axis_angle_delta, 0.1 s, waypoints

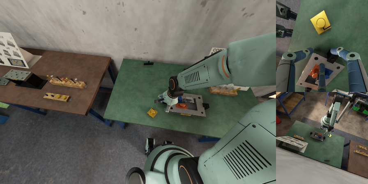R 301 69 922, 1 -1 -100, 100 -4 1, 53, tips 0 -35 146, 30 18 146, -30 17 146. Base. Camera 38 220 1506, 49 7 -87, 15 -99 0

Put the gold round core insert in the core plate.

position: -3.6 6.4 -1.7; rotation: -0.09 0.23 0.97 2.6; gripper: 5.4; thumb: 0.0 -0.1 0.0; index: 0.0 0.0 0.0; middle: 0.0 0.0 0.0
base: 0.0 0.0 0.0
